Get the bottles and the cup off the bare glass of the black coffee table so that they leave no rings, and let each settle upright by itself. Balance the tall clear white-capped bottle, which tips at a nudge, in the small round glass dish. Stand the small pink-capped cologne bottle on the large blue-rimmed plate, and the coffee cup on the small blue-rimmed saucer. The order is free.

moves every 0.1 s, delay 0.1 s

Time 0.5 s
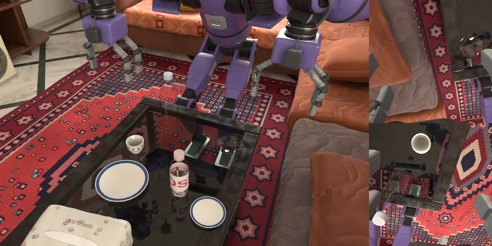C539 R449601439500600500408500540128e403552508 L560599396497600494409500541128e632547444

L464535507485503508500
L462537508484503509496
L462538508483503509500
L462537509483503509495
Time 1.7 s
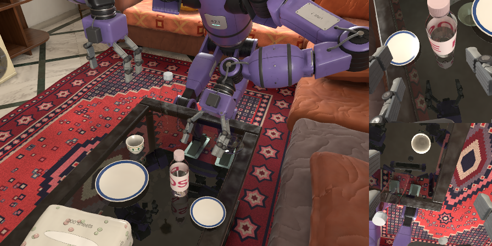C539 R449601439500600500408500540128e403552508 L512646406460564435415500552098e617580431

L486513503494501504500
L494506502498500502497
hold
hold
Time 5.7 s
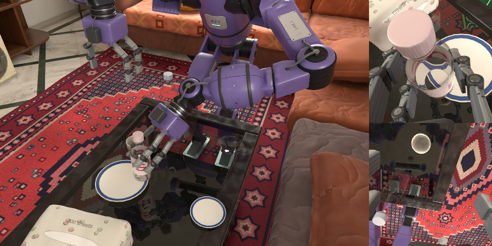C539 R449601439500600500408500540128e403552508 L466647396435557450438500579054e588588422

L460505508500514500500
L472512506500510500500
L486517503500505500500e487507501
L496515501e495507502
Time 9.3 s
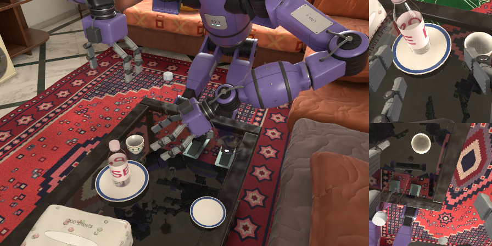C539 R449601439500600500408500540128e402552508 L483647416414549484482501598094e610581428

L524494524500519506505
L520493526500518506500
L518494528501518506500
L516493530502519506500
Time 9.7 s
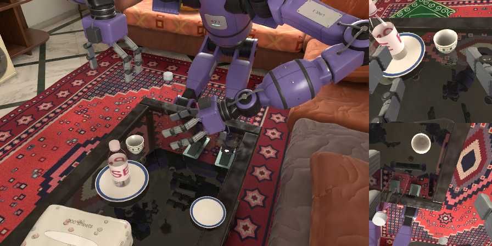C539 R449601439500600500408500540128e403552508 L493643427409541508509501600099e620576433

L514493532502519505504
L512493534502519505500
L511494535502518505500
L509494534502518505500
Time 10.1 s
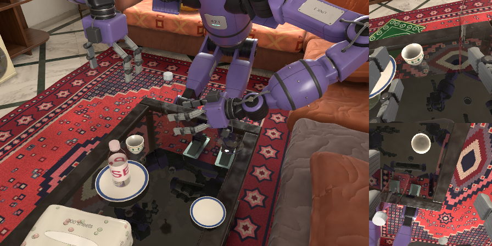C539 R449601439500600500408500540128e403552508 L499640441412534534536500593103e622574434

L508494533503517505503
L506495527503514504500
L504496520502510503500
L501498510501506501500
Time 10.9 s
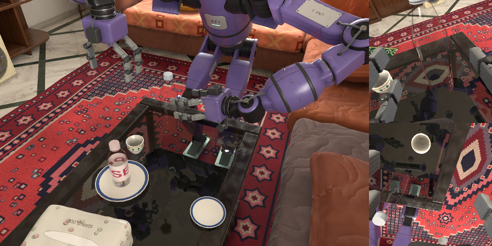C539 R449601439500600500408500540128e403552508 L502638456422526556558500581106e620575432

L487508511500500500496
L482511515
L480512516500500500493
L479512516
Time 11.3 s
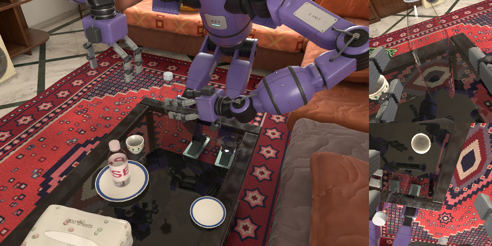C539 R449601439500600500408500540128e403552508 L496641461422526557559500581101e616579431

L479512515500499500500
L483510513
L488506509
L494503504
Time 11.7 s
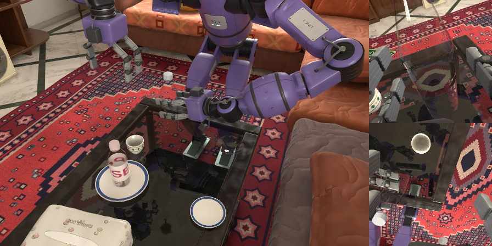C539 R449601439500600500408500540128e403552508 L488646467421526556558500581099e609587428

hold
hold
hold
L500500500500500500461
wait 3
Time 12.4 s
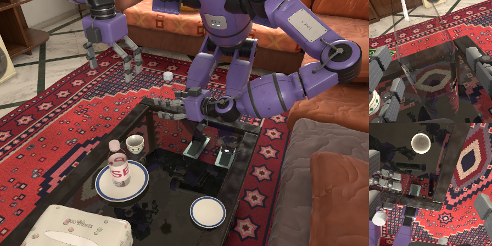C539 R449601439500600500408500540128e403552508 L487647467421526556558500581099e608588428

hold
hold
hold
hold
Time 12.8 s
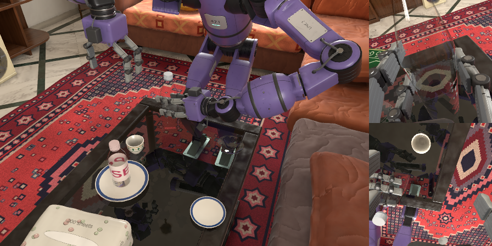C539 R449601439500600500408500540128e403552508 L487647467421526556558500581063e608588428

L500494500
L500483500
L506474497500499500500
L516472492500497500500
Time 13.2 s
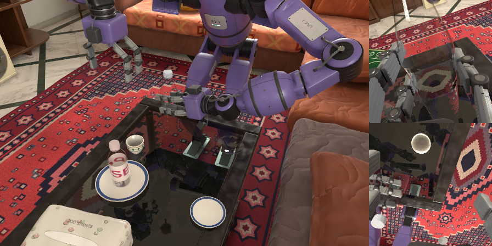C539 R449601439500600500408500540128e403552508 L487643467421526556558500581062e609586428

L527477486500494500500
L538487481500492500500
L545494477500491501500
L547497476501491501500
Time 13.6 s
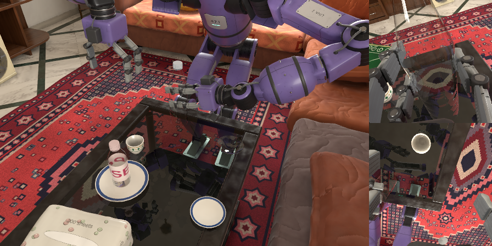C539 R449601439500600500408500540128e402552508 L498634461417527549551500586062e622575434

L547498476501491501500
L547499475500490500500
L547499475500490500500
L547498476500490501500
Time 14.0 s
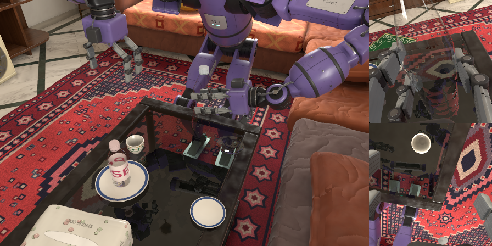C539 R449601439500600500408500540128e402552508 L519633451411526536537500593062e638564447

L544500477500491501500
L540505479500492500500
L529512484500494500500
L515518491500497500500
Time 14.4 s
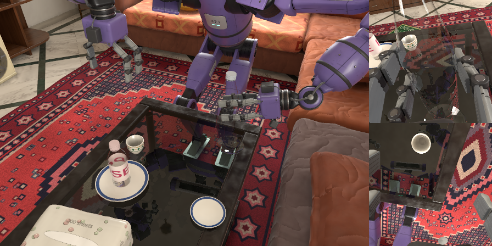C539 R449601439500600500408500540128e402552508 L538633441406526523524500597062e644553455

L505517497501499500500
hold
hold
hold
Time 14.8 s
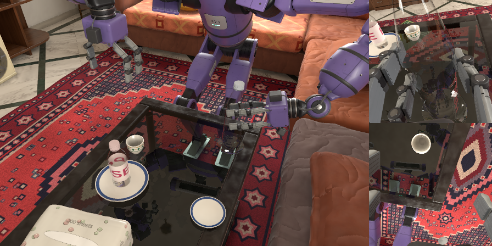C539 R449601439500600500408500540128e403552508 L543639438406526520521500598062e644556455

hold
L500506500
L500510500
L500510500
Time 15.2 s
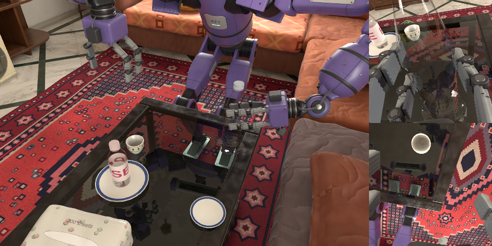C539 R449601439500600500408500540128e403552508 L543639438406526520521500598062e644556454

L500509499
L500508500
L500507500
L500504500
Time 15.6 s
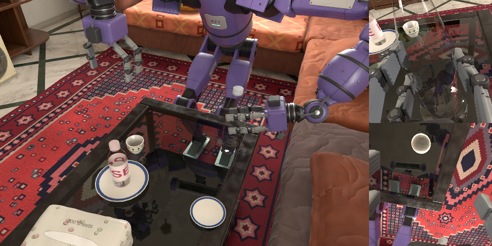C539 R449601439500600500408500540128e403552508 L543644438406526521521500598062e643560453

hold
hold
L500500500
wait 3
L500500500500500500536
hold
hold
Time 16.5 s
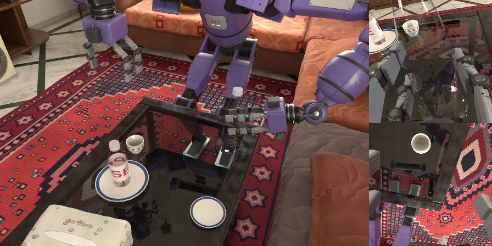C539 R449601439500600500408500540128e403552508 L542644438406526520521500598062e643560453

hold
hold
hold
hold
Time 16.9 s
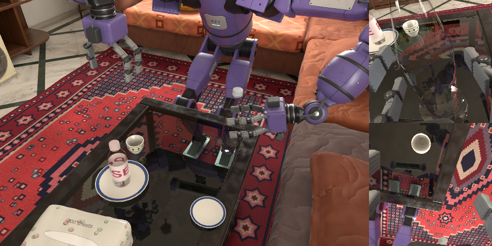C539 R449601439500600500408500540128e403552508 L542644438406526520521500598098e643560453

hold
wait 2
R501512500499499500497 L509496498
R503525499498498501492 L519491496
R505538499496497502500 L527486494
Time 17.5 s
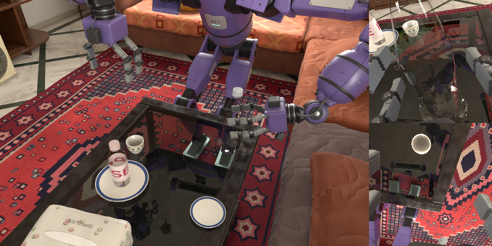C539 R449603439500600499408500540128e402553508 L544643438406526520521500598098e643559453

R507546498495496502489 L531482494500500500507
R507550498495495502500 L530477495
R508551498494495502494e498519502 L524471496500500500522
R508552498494495501500e499519501 L515465496
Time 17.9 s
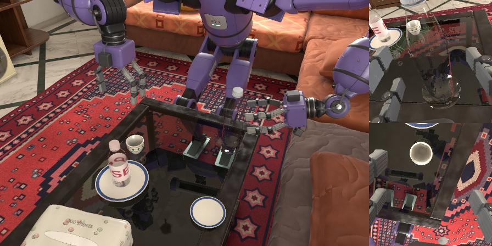C539 R451622438497600493406499534115e401562508 L557636436406526520521500598098e645549459

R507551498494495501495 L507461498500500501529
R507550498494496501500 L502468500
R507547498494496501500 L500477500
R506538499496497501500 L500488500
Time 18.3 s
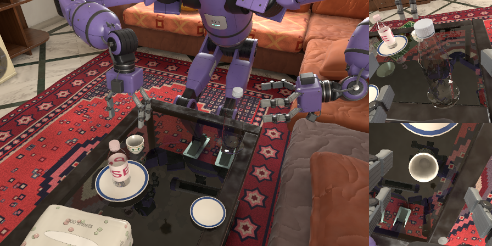C539 R455645437496599485404500528105e402571508 L561620435405526519520501598128e645536466

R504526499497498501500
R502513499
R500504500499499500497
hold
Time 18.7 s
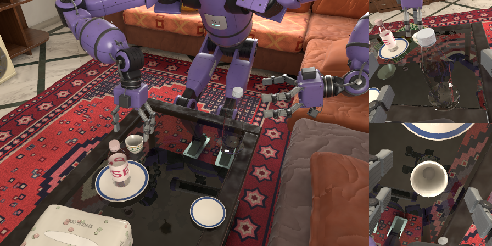C539 R457657436495598480403500525105e402578508 L561617435405526520521500598128e645534467

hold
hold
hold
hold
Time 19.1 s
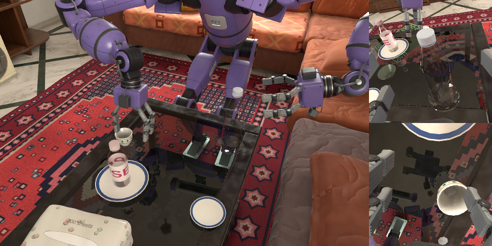C539 R457657436495598480403500524102e402578508 L561617435405526520521500598128e645535467

hold
R491500507e495493509
R481500516
R473500524
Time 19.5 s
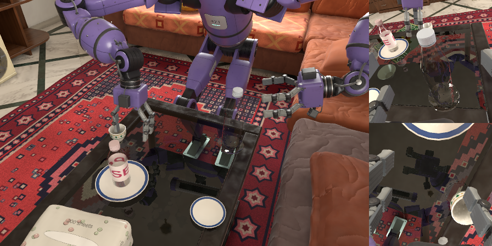C539 R455657438495598480403500524102e401577510 L561617434405525520521500598128e645535467

R470500527
R473499523
R480500517
R490501508
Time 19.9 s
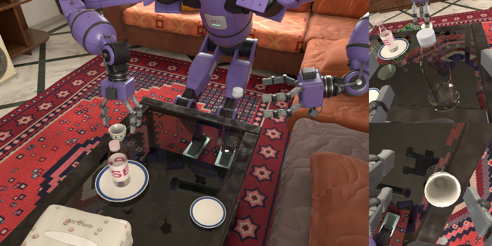C539 R443657448495598479403500524102e396572524 L561617435405525520521500598128e645535467

hold
R500500500
hold
R499499501
R495500504
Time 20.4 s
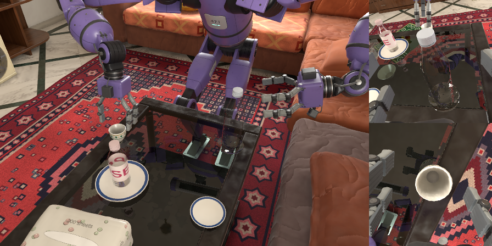C539 R440657450495598480403500524102e395571527 L561617435405526520521500598128e645535467

R491500507
R493500506
hold
hold
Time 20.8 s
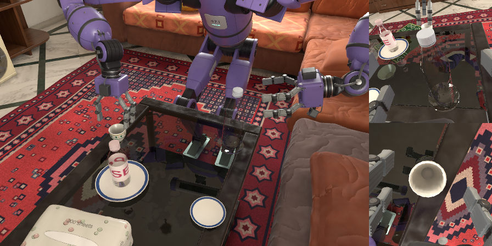C539 R438657453495598480403500524102e394570530 L561617435405526520521500598128e645535467

R500500500
R500501500500500500497
R500508500
R500516500500500500494
R500522500e501509496
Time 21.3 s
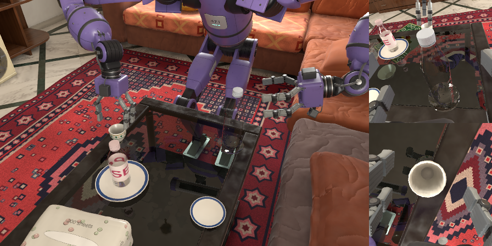C539 R438658453495598480403500524100e394571530 L561617435405526520521500598128e645535467

R500524500e502509494
R500521500
R500515500
R499507501
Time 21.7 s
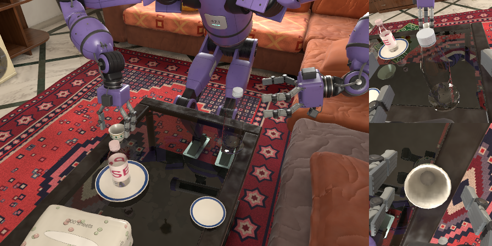C539 R438668453495598480403500524096e395575528 L561617435405526520521500598128e645534467

R500502500
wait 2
R500500500500500500460
R500499500500500500460
R500499500500500500460
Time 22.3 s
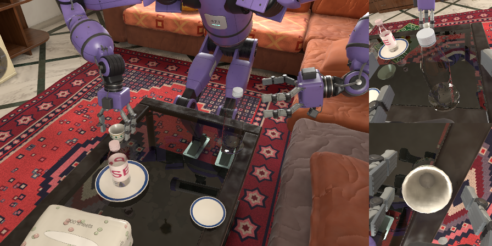C539 R438670453495598480403500524096e395576528 L561617435405526520521500598128e645535467

R500500500
hold
R500500500500500500460
hold
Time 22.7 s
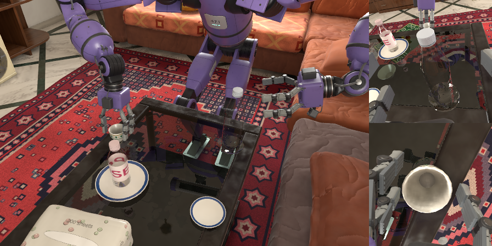C539 R438670453495598480403500524072e395576528 L561617435405526520521500598128e645535467

hold
R500498500
R500488500500500500493
R502477498500500500504
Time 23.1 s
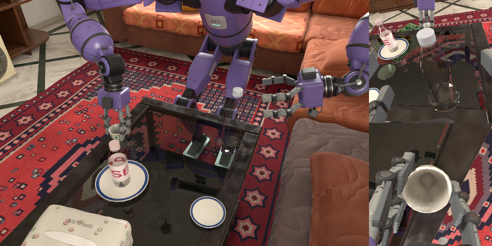C539 R438670453495598480403500524054e395576528 L561617435405526520521500598128e645535467

R510472490500499500500
R519474480500497500500
R529484470501495500500e510504465
R535494463501494500500e516511455
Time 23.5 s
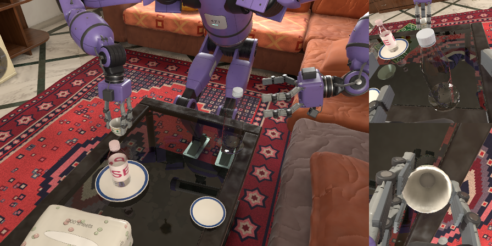C539 R442659448495598479402500522054e396573525 L561617435405526520521500598128e645535467

R538499461500494500500e520514453
R539499461499495500500e522513455
R538499461499494500500e525512457
R538499461499494500500e528510459
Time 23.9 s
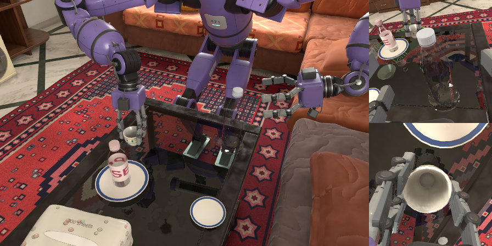C539 R458657432497598480401500513054e404578504 L561617435405526520521500598128e645535467

R538499461499494500500e530509461
R538500461499494500500e533508462
R538500461499494500500e535506464
R538500461499494500500e537504466
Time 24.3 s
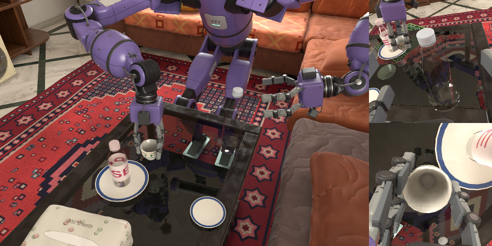C539 R475657414499598480400500504054e418582486 L561617435405526520521500598128e645535467

R538499461499494500500
R538499461499494500500
R538499461499494500500
R538499461498494500500
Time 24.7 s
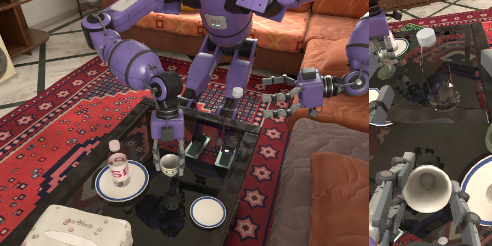C539 R492657397501598480400500495054e436584472 L561617435405526520521500598128e645535467

R538500460498494500500e552499477
R537500461498494500500e556498479
R534503464499495500500e559500484
R529508469499496500500
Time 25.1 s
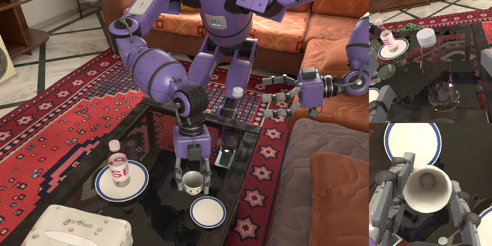C539 R509657380503598480401500485054e460584461 L561617435405526520521500598128e645534467

R518514480
R507518490498499500500
R500513496
R499505499
